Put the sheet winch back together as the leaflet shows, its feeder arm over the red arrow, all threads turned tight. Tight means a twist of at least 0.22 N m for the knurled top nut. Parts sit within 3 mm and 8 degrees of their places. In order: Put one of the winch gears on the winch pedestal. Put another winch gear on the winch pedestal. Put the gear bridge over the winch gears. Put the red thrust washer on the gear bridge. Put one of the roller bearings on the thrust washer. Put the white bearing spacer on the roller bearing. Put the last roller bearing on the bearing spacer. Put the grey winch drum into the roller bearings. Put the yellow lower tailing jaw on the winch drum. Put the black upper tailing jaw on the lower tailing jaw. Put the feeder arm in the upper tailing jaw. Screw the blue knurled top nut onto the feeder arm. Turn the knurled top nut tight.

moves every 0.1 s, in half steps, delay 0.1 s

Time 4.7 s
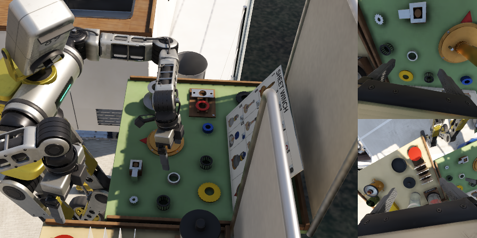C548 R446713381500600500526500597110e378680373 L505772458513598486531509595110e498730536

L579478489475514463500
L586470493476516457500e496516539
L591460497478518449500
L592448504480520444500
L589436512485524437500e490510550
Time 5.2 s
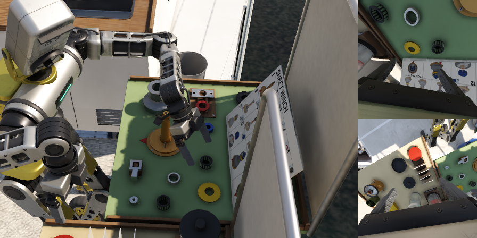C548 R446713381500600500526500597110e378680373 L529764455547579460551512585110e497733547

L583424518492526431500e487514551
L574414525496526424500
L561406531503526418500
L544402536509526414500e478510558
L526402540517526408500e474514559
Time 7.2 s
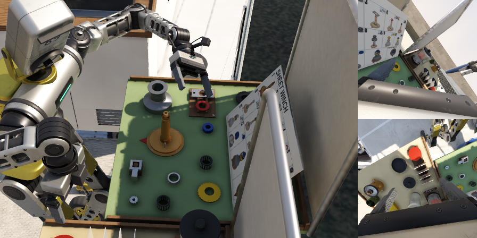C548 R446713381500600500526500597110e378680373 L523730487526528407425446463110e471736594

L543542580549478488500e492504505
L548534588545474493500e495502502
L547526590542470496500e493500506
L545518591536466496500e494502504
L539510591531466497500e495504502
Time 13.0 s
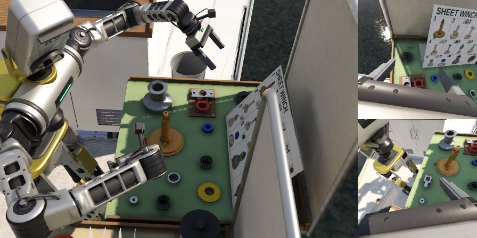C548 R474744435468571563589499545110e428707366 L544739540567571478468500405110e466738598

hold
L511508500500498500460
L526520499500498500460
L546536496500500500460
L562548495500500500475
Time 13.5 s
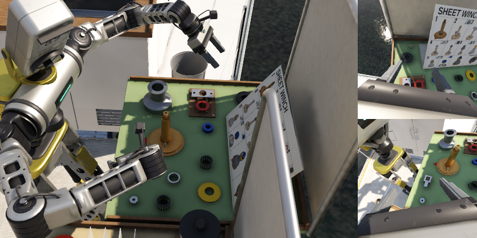C548 R474744435469571563589500545110e428707366 L547741540567571478469500405070e467739597

L570556494
L574558496501500498500
L575558494
L575560494
L577560494
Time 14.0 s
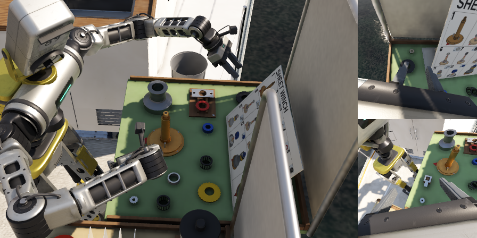C548 R474744435469571563589500545110e428707366 L566756538567571478469500405045e475746588

L576558496
L574558496
L575556494
L575554494
L568550495
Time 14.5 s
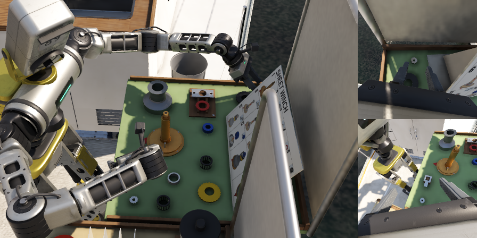C548 R474744435469571563589500545110e428707366 L584771537567571478469500405045e484750574

L550538497
L533524497
L517510500
hold
hold
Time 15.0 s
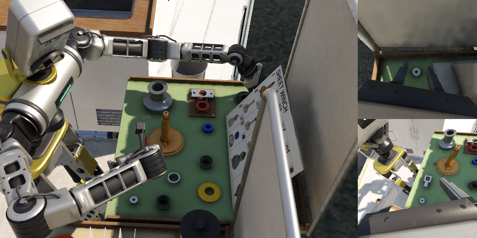C548 R474744435469571563589500545110e428707366 L598781536567571478469500405045e491749561

hold
L501510498
L502520494
L501532492
L500536494
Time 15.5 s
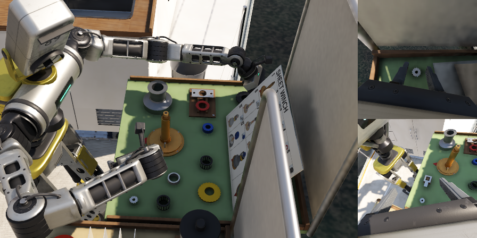C548 R474744435469571563589500545110e428707366 L598783535567571478469500405045e491749560

L501536498
L500530500
L501520498
L500510500
hold
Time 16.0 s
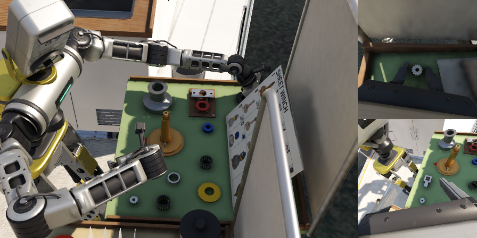C548 R474744435469571563589500545110e428707366 L599792534567571478469500405045e490752558

hold
L500500500
hold
L500500500500500500460
L500500500500500500460
L500500500500500500463
hold
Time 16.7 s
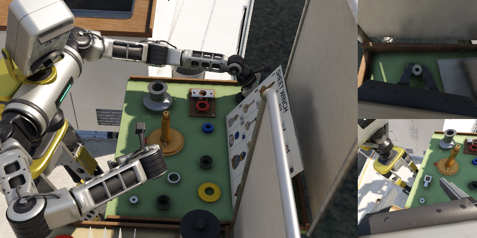C548 R474744435469571563589500545110e428707366 L599792535567570478469500405026e490752558

R500502500499500502460 L500498500
R500514500499500502460 L500492500
R500530496500500500460 L498484499500502500500
R499556491500500500475 L485472501500508500500
R500576489 L467464503500516500500
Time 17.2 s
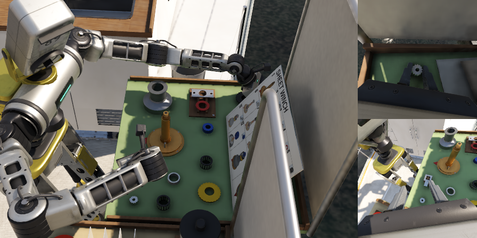C548 R474747435468571563589500545056e428709366 L598791535567571478468500405026e490752559

R500590489e502530494 L446462508499524502500
R500594487e503528497 L430462510499532502500
R499590487 L420462509500538500500
R500584487 L416464507500540500500
R501564492 L416468503499538502500
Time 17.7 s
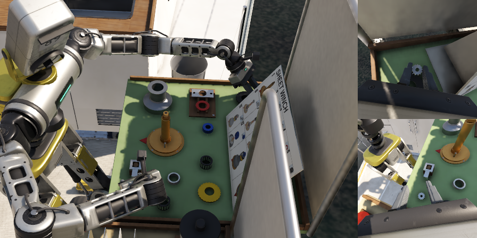C548 R474768432468570563589501545045e429717364 L585781536561571465450500413026e482753576

R500542494 L417474495499538502500
R500518496 L418484478497538501500
L418494463498538499500
L419502455500540500500
L418504450499540502500
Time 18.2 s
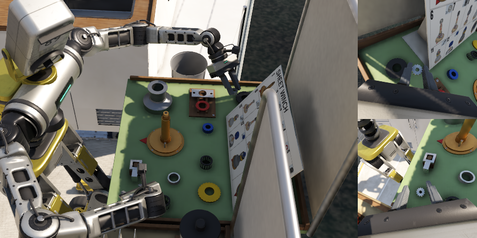C548 R474781430468571563589501545045e429722364 L563775534545571446423500436026e471752589

R502500501 L418504450499538502500
L418504450500538500500e485510507
L418504450500538500500
L418506450499538502500
L419504453499538502500
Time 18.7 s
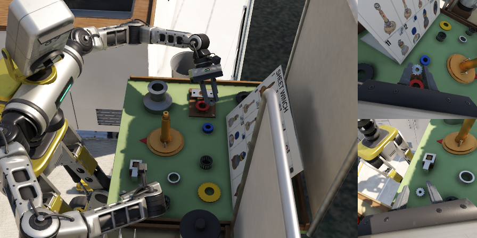C548 R474781430468571563589500545045e430721365 L538776519521571433404500471026e467753592

L419504453500538500500
L419504453500536500500
L417504454499536502500
L419504455499538502500
L422504456498536499500
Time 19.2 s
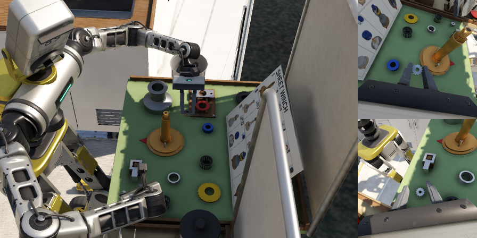C548 R474781430468571563589500545045e430721365 L516777506496571430400500505026e466756591

L433508462500532500500
L447512472500524500500
L470510484500514500500
L486510493500506500500
hold
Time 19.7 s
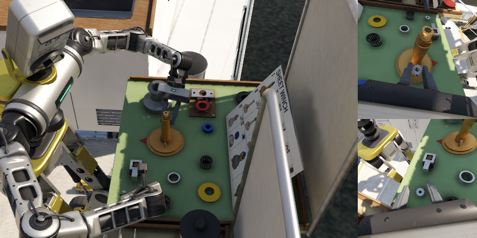C548 R474781430468571563589500545045e430721365 L501779498479571433404500530026e467759588

L500502500
hold
hold
L500504500
L500506500
L501510498
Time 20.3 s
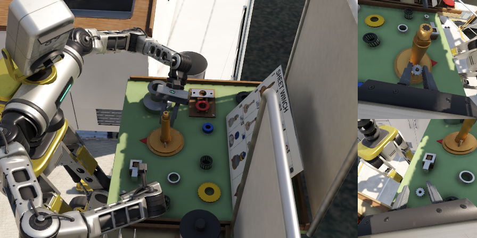C548 R474781430468571563589500545045e430721365 L500780497478571433405500531026e467759588

L499516497
L498518499
L498518499
L500518500
L500518500
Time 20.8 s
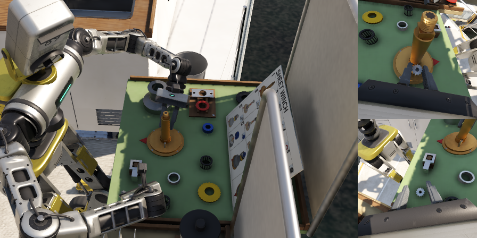C548 R474781430468571563589500545045e430721365 L499785497478571433405500531026e466761588

L500516500
L500516500
L500512500
L500506500
L500502500
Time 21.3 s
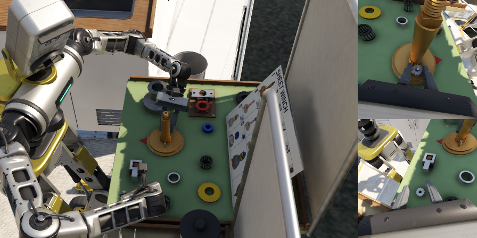C548 R474781430468571563589500545045e430721365 L499789497478571433405500531026e465762588

hold
hold
L500500500499502502519
hold
L500500500500500500500
hold
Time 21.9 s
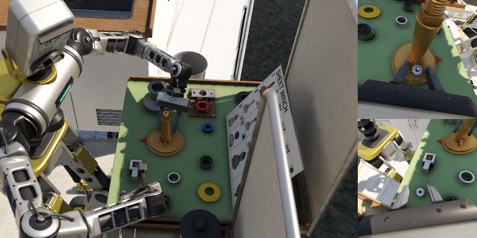C548 R474781430468571563589500545045e430721365 L499789497477570433405499532045e465762587

R500506500 L501496503
R500516500 L503488510
R500528500 L506476517
R500540500 L508462524
R502542501501500498500 L508462524
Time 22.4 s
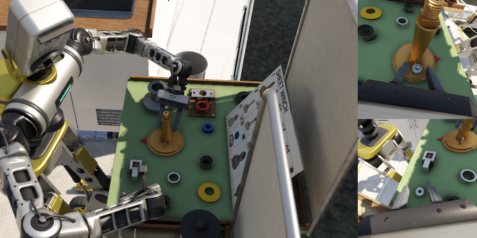C548 R474784430468571563589500545045e430723365 L500786499478571433405500531045e465761589

R502534501 L506472519
R500522500 L505482510
R500514500
hold
R500502500
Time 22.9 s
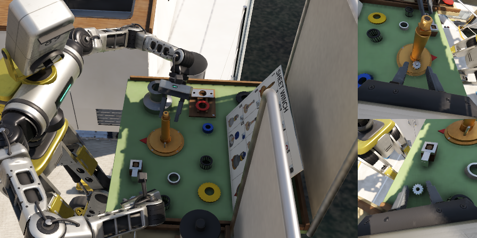C548 R474791430468571563589500545045e431727365 L501780503478571433405500531045e465757591

hold
hold
R500500500500500500460
R500500500500500500460
R500500500500500500460
hold
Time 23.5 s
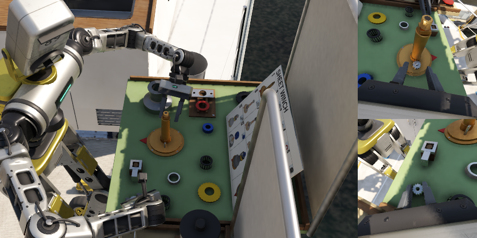C548 R474792430468571563589500545026e431727365 L501780503478571433405500531045e465757591

R500496500 L501500503500498500506
R500490500 L504498506500492500500
R505476510499504502500e504482501 L510494512501484498500e491496507
R512460526499508502500 L519490518503474499500e483480523
R520450548500514500500 L524488522502468501500e479472528
R532448569501520498500 L524486526503466499500
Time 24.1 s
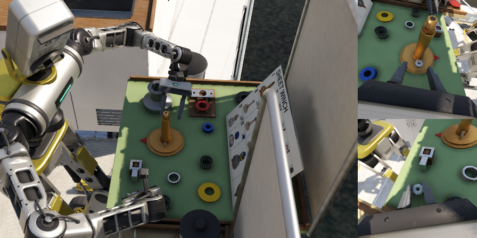C548 R475787433470571564591501542026e432724366 L504778505486571431402500520051e463755594

R539458585500524500500 L524488526504464500500
R542474593502528501500 L526488527504464501500
R545486598502528501500 L526490527502464501500
R548496601500528500500e553484546 L526492529503464499500
R548500601501528498500e558482556 L527498529503464499500
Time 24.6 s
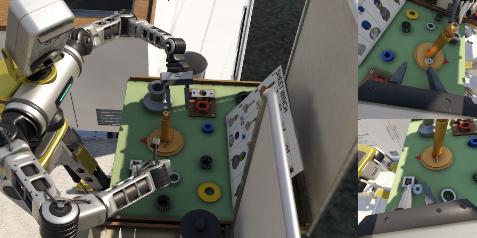C548 R486778456485571569598501521026e441720372 L511775512509573433401500486051e457747601

R548500601501528498500e556480561 L527502529502464501500
R544502589500526500500 L527504531504464501500
R535508571500522500500 L527504531504466501500
R525510548501514498500 L525504531502466501500
R513510522 L524504532502464501500
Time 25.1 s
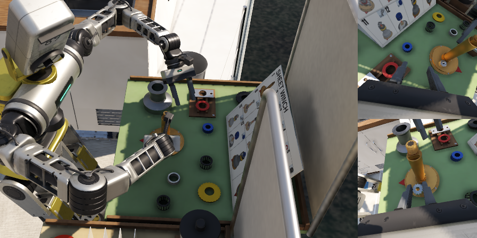C548 R496778479500571571600501499026e455715388 L517775520528575440410500457051e452739605

R504508506500502500500 L526504533503464503500
L527504531503464503500
L527504531502464501500
R500500500 L524504532502464501500
L522504534503464503500
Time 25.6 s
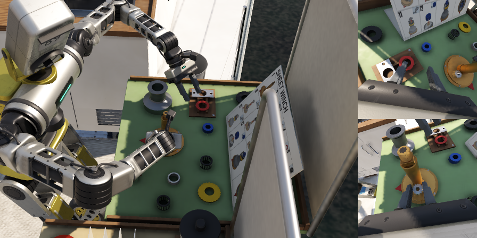C548 R499780484503571571600501495026e457715391 L525776529546577456431500427051e451735607

L523504534503464503500
L523504534501464503500
L523504534501464503500
L522504532501464503500
L522504532501464503500
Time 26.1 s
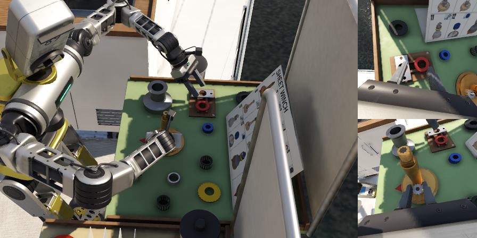C548 R499780484503571571600500495026e457715391 L531778539556579475459500409051e452738606

L522504534501464503500
L520504533501466503500
L516504525501472503500
L512502519501480503500
L505502510499488502500
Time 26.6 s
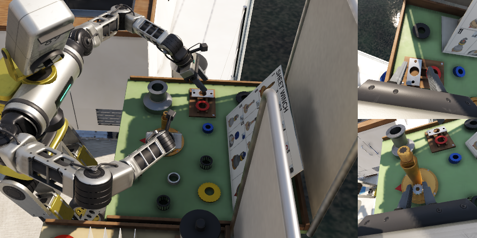C548 R499780484503571571600500495026e457715391 L537779547559580493488500401051e455744602

hold
L500500500
hold
hold
R500502500
R500506500
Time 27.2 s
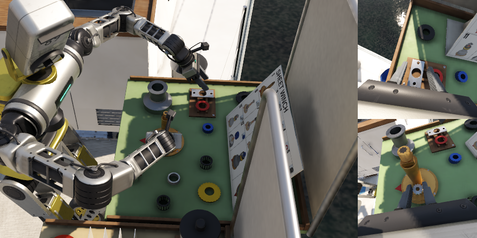C548 R499780484503571571600500495026e457715391 L538779548559581497495499400051e456745602

R500512500
R500516500
R501516498
R501516498
R500516500
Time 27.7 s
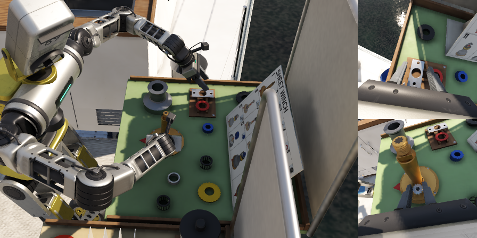C548 R499784484503571571600500495026e458717391 L538779548559581497495499400051e456745602

R500518500500502500500
R500516500
R500514500
R500512500
R500508500
